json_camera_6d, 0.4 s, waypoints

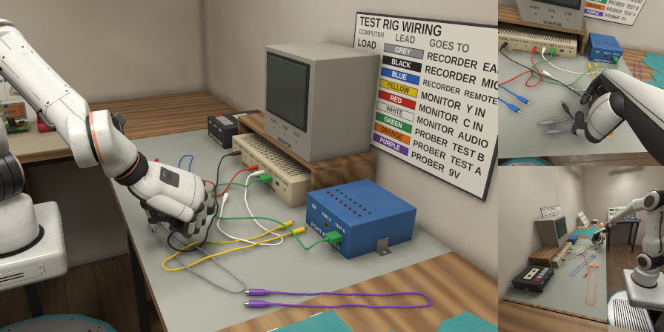R -150 121 915, -11 69 72, 99 3 12, 9, tips 24 45 155, 25 88 156, 9 62 105, -14 57 94, -30 56 85. Base. Camera 519, 0 -92 -40
{"arm": {"position": [-0.150, 0.121, 0.915], "rotation": [-0.057, -0.723, 0.688, 0.993, 0.032, 0.116], "gripper": 0.009, "thumb": [0.024, 0.045, 0.155], "index": [0.025, 0.088, 0.156], "middle": [0.009, 0.062, 0.105], "ring": [-0.014, 0.057, 0.094], "little": [-0.030, 0.056, 0.085]}, "base": [0.000, 0.000, 0.000]}

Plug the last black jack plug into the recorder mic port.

{"arm": {"position": [-0.151, 0.130, 0.921], "rotation": [-0.062, -0.719, 0.693, 0.991, 0.038, 0.129], "gripper": 0.009, "thumb": [0.024, 0.045, 0.155], "index": [0.024, 0.088, 0.156], "middle": [0.009, 0.062, 0.105], "ring": [-0.014, 0.057, 0.094], "little": [-0.030, 0.055, 0.085]}, "base": [0.000, 0.000, 0.000]}
